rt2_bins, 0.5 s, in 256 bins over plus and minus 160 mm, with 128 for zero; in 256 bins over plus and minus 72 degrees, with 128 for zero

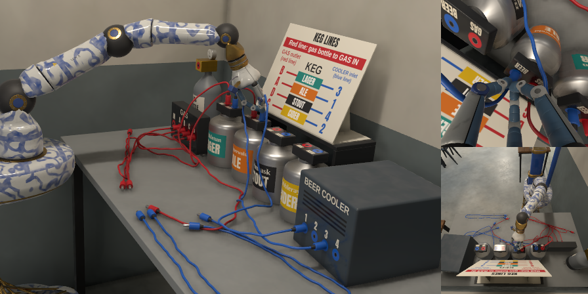R 747 -229 1004, 44 -15 -88, -2 98 -17, 2, tips 0 -13 147, -1 -2 143, -10 6 147. Base. Camera -201 -1684 1478, 46 82 -33, 88 -47 6

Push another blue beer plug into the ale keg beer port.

0 124 124 128 128 128 128 255 128 128 128 128 128 128 128 128 128 128 128 128
